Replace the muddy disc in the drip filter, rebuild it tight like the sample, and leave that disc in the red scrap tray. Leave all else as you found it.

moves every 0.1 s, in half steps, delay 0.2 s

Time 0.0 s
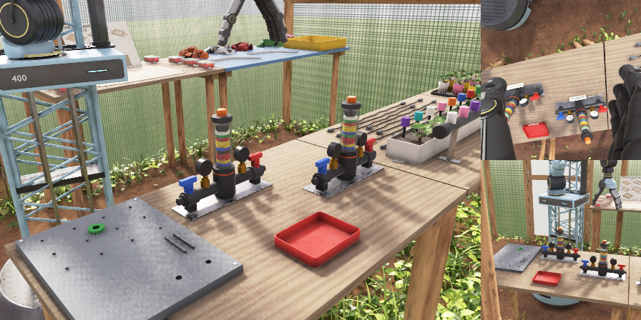C522 R507526562501600500590499544152t500408676i530590678m500590678r470590678e406400551

hold
Ri500503499r500503499
Ri500513494r500513494
Ri500520490r500520490
Ri500527483r500527483
Ri500521485r500521485
Ri500513489r500513489
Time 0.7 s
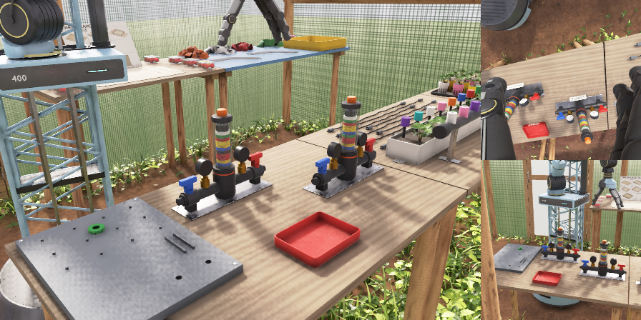C522 R507526562501600500590499544152t500408676i530606671m500590678r470606671e406400551

Ri500507494r500507494
hold
hold
R496502491500508500500t500504500m500497500
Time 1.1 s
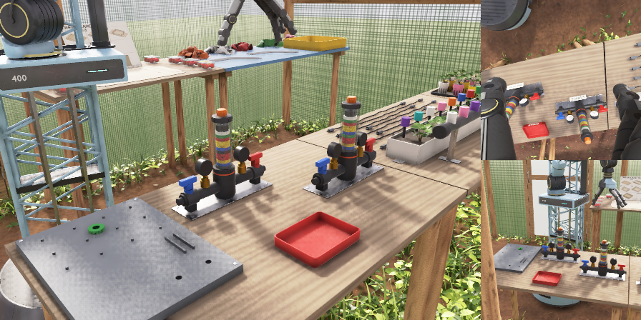C522 R507526562501600500590499544152t500407676i530624657m500590678r470624657e406400551

R494506476500520500500t500507500m500493500
R488512460500538500500t500510500m500490500
R485514452500556500500t500510499m500490499
R485514448500570500500t500509499m500490499
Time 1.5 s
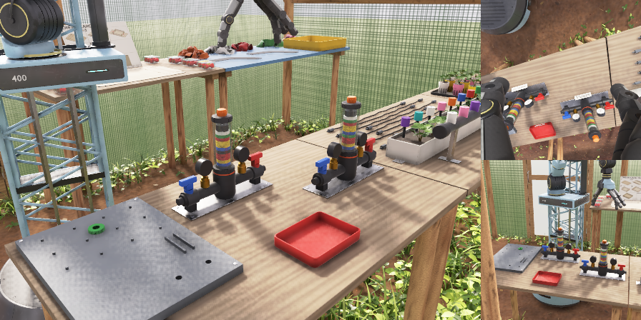C522 R506527558500600500594500534148t500413676i530625657m500584679r470625657e406399551

R484516446500578500500t500508500m500490500
R484518446500580500500t500507500m500490500
R484516446498580501500t500506500m500489500
R485514448498580501500t500507500m500489500
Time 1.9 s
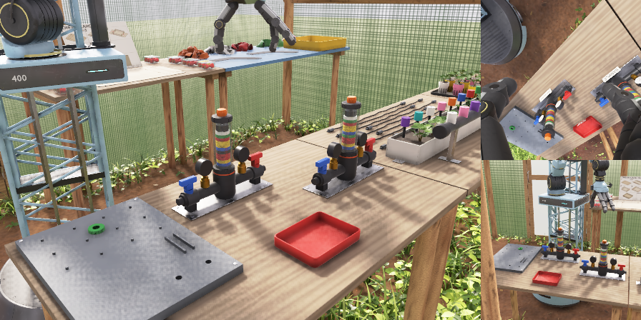C522 R503530547500600500598500480124t500424676i530625657m500571678r470625657e405399551

R485516448498580501500t500507500m500489500
R484516446499582498500t500508499m500489500
R484516446499582498500t500509499m500489500
R485514448500580500500t500509500m500489500
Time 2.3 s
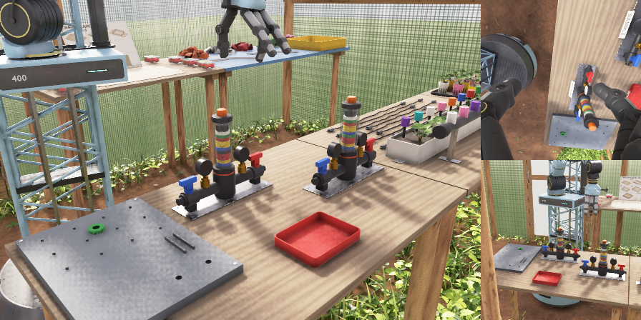C522 R499534535500600500568500427103t500431676i530625657m500558678r470625657e405399551

R485516448498580501500t500509500m500489500
R485516445498580501500t500509500m500495500
R484516446500580500500t500509500m500496500
R484516446499580498500t500509500
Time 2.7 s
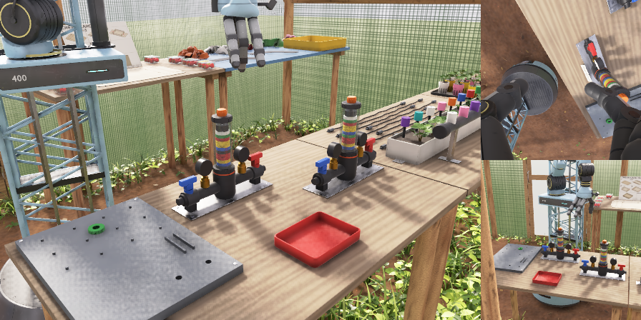C522 R496537523500600500512500401080t500441676i530625657m500544678r470625657e407400551

R484516446498580501500t500510500m500498500e517508511
R485514448498582501500t500504500i500499501m500493499r500499501
R485516448498582501500t500516498i500494505m500473494r500494505
R484516446500580500500t500502500i500500501m500501500r500500501
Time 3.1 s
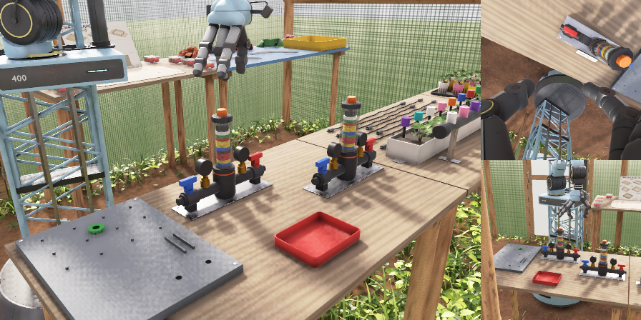C522 R493541511500600500452500412067t500452676i530625657m500542678r470625657e410401552

R484516446499580498500t500504500m500502501
R485516448497580499500t500498501m500514503
R485516448498580501500m500507501
R485516445498576501500i500501499r500501499
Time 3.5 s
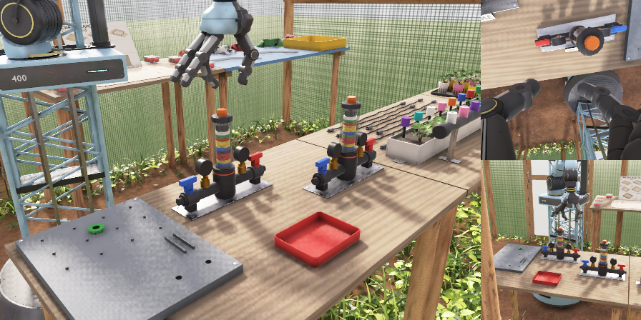C522 R490544499500600501409500458054t500458676i530623658m500535677r470623658e414404552

R485516445500568500500t500499500
R485514452500550500500
R487510458498530501500
R491508472498514501500
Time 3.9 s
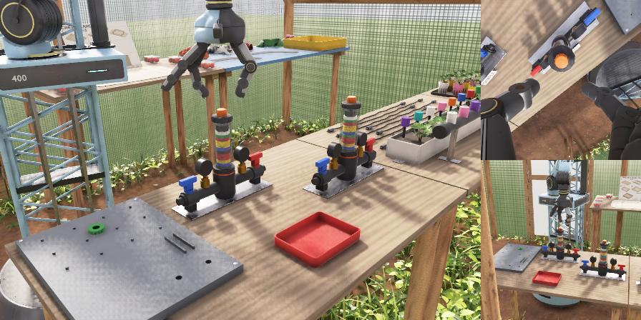C522 R486548488500600501401500511061t500457676i530624657m500541678r470624657e420408551

hold
R499500498499500498500
hold
hold
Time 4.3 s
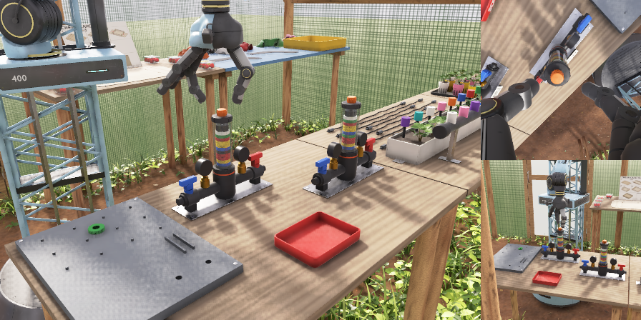C522 R485550483500600500402500521062t500456676i530624657m500541678r470624657e422410550

R503508498
R507522496
R508538495
R505550497t500501500
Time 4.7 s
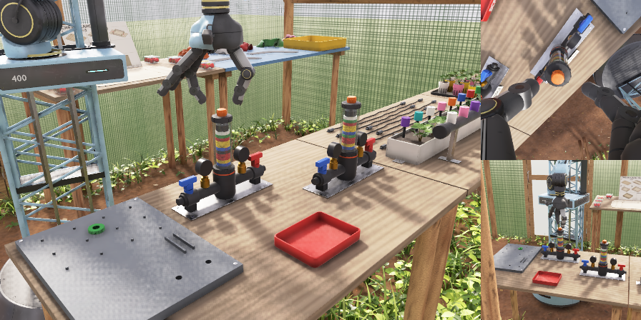C522 R485551483500600500402500521062t500456676i530625657m500541678r470624657e423410550

R500546500t500504500m500496500
R498534501t500508500m500493500
R498518501t500510500m500490500
Rt500511500m500489500
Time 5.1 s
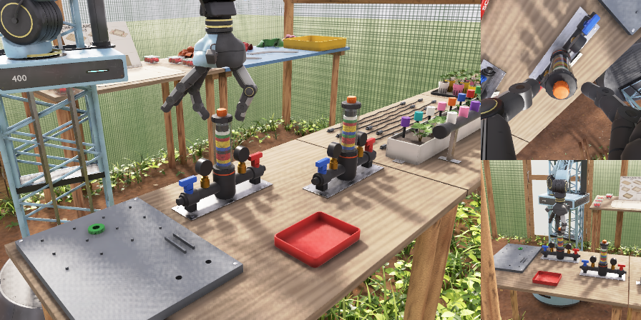C522 R486561482500600500402500521058t500458676i530625657m500539678r470624657e428415547

Rt500508498i500498502m500489497r500498502
Rt500516495i500494505m500476492r500494505
Rt500525491i500493506m500463484r500493506
R499498498500484500500t500526490i500492506m500461483r500492506
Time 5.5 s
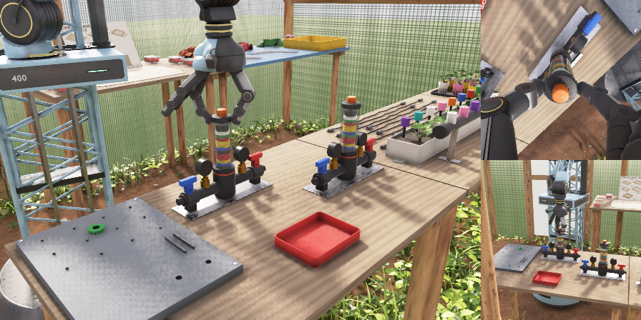C522 R486562482500600500402500521043t500465676i530624658m500531678r470624658e429415547

R499498498500458500500t500527490i500492506m500460483r500492506
R499496498500434500500i500492506r500492506
R499496498500416500500i500492505r500492505
R499498498502406499500i500492505r500492505
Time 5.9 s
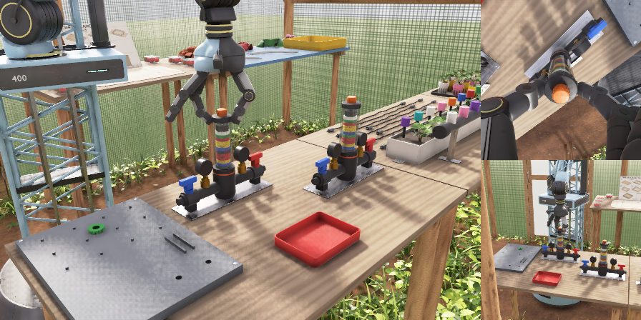C522 R486562482500600500400500499040t500467675i530614665m500531677r470614665e428415545

R500498500502402499500t500526491i500492505r500492505
R502496499500402500500i500492505r500492505
R502496499500404500500i500492504r500492504
R502498499502404499500
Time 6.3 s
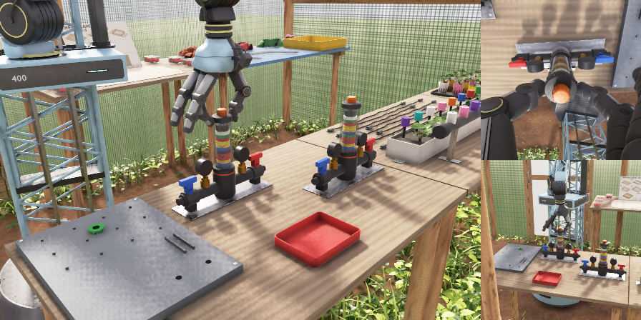C522 R486562482500600500425500434040t500467675i530604672m500531677r470604672e423413537

R502498499502404499500i500495502r500495502
R503498501502404499500
R503498501502404499500
R501498502502404499500
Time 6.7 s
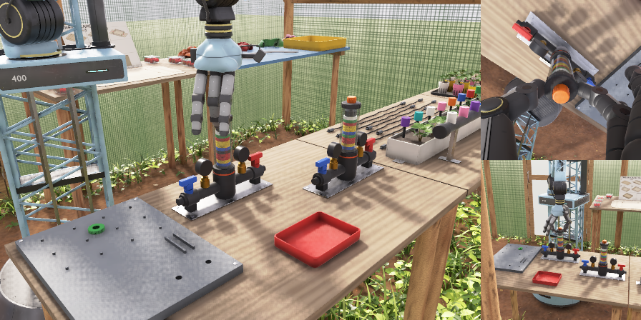C522 R486562482499600499489499401040t500467675i530597675m500531677r470597675e419412529

R502498503502402499500
R502498503503402501500
R502498503503404501500
R501498504503404501500
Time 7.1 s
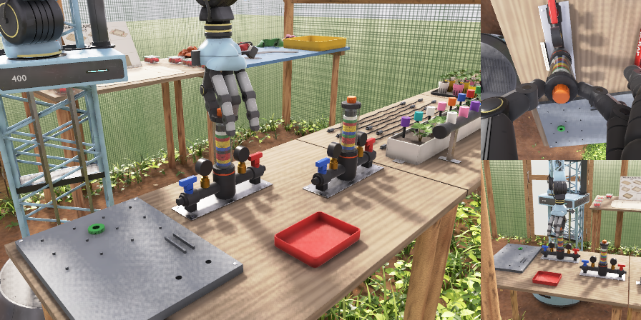C522 R486562482500600499559499419040t500467675i530596676m500531677r470596676e414411522

R501498504503404501500
R501498504503404501500
R499498506503402501500
R499498506501402502500
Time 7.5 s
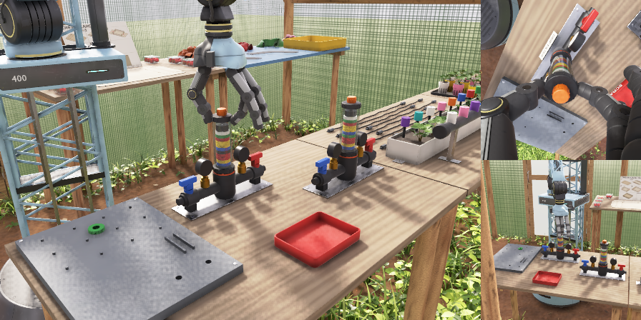C522 R486562481500600500598500480040t500467675i530596676m500531677r470596676e409412514

R499498506501404502500
R497498507501404502500
R497498507501404502500
R496498505501404502500
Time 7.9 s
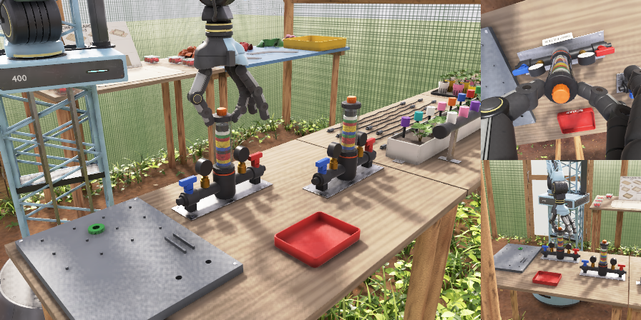C522 R487562481500600499586500551040t500467675i530596676m500531677r470596676e405413505

R496498505501402502500
R496498505501402502500
R495498503501404502500
R495500503501404502500
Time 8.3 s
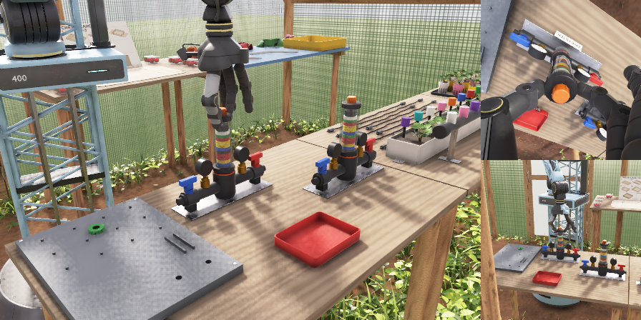C522 R487561482501600500537500593040t500467675i530596676m500531677r470596676e400416497

R495500503501404502500
R494498502501406502500
R496500501500408500500
R496500501500408500500
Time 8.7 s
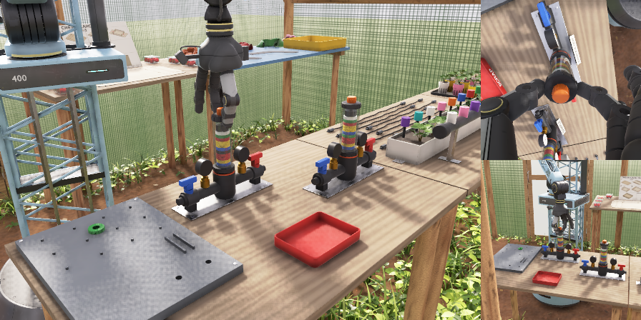C522 R487561482500600500457500590040t500467675i530596676m500530677r470596676e395421488

R496498501501410502500
R497500499501420502500
R497500499500434500500
R497500499500462500500
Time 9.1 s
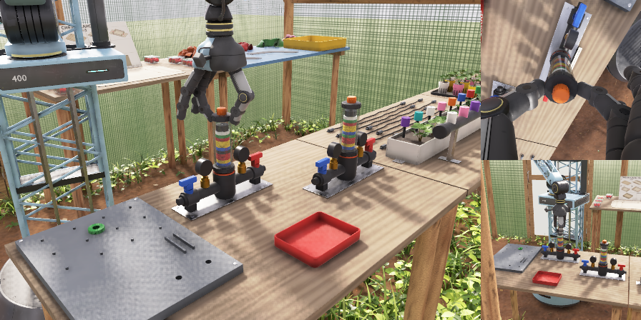C522 R487561482500600500409500542040t500467675i530596676m500531677r470596676e391426479

R497500499500488500500
hold
hold
Rt500515496m500477493
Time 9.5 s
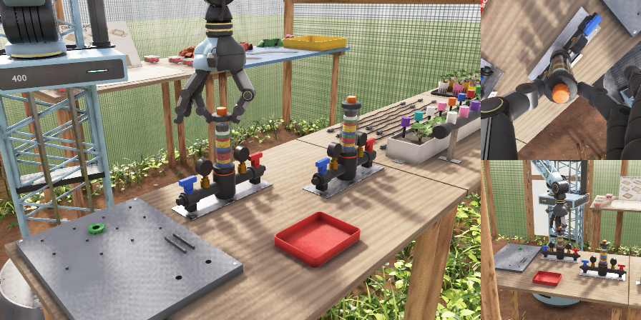C522 R487561482500600500402500519040t500467675i530596676m500530677r470596676e389429475

Rt500501500m500498500
Rt500499500m500501500
hold
Rt500500499
Rt500499500m500500499
Rt500496500m500504500
Rt500492500i500514493m500509500r500514493
R500500500t500492500i500520489m500507501r500520489
Rt500496500i500519488r500519488
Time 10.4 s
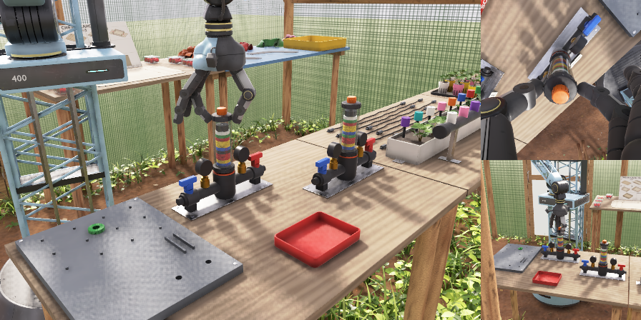C522 R486561482500600500402500519049t500462676i530596675m500535678r470596675e389429475

Ri500514490m500501500r500514490
Ri500510492r500510492
R498500501500512500500i500507494r500507494
R500500500500536500500
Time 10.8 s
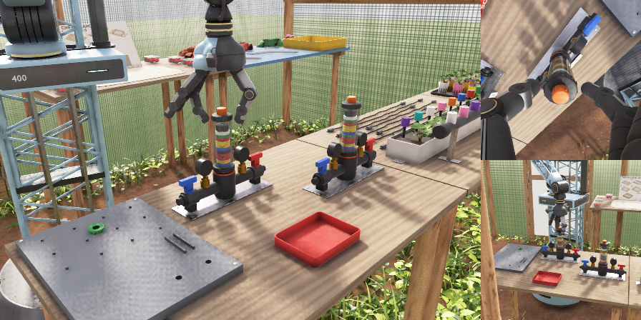C522 R486561482500600500402500520060t500457676i530620661m500540678r470620661e389429475

R500498500500560500500i500503497r500503497
R501498502500578500500
R500500500500588500500
R500500500500592500500i500504496r500504496
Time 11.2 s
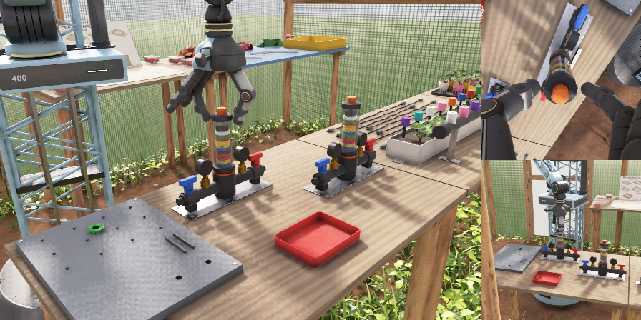C522 R486561482500600500414500551060t500457676i530622660m500540678r470622660e391427478

R499498498498592501500
R500498500498594501500
R500498500500596500500
R498500501500596500500
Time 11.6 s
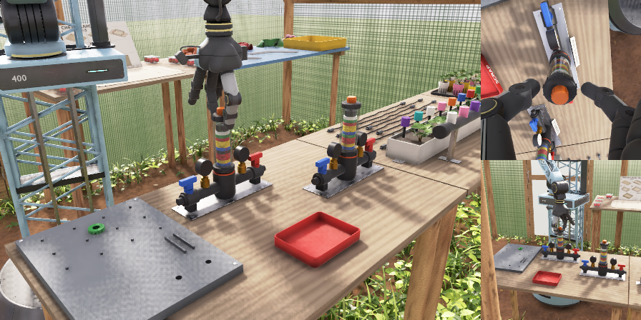C522 R486561482500600500467500594060t500457676i530622659m500540678r470622659e395421487

R497500499498596501500
R500500500498596501500
R500498500500596500500
R500498500500596500500
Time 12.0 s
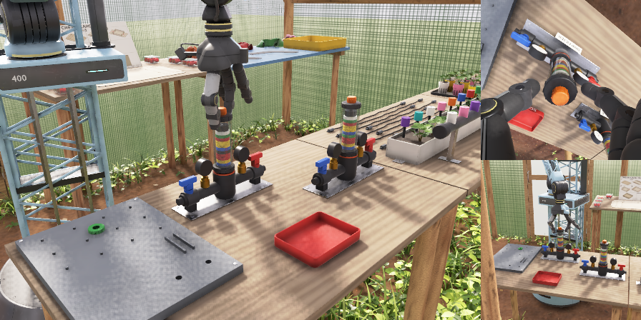C522 R486561482500600500540500592060t500457676i530622659m500540678r470622659e400417496

R500498500498596501500
R500500500498596501500
R498500501498596501500
R498498501500596500500
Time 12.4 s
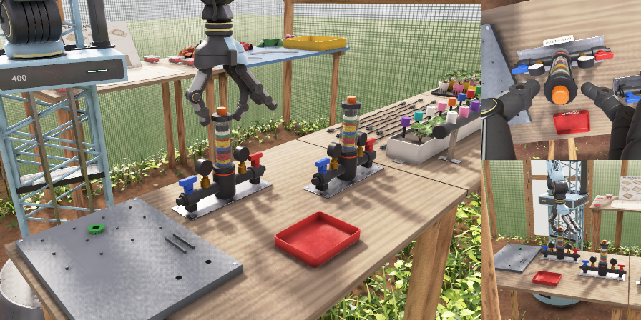C522 R487561482500600500591500541060t500457676i530622659m500540678r470622659e404414505

R500498500499596498500
R500500500498596501500
R500500500498596501500
R500500500500596500500
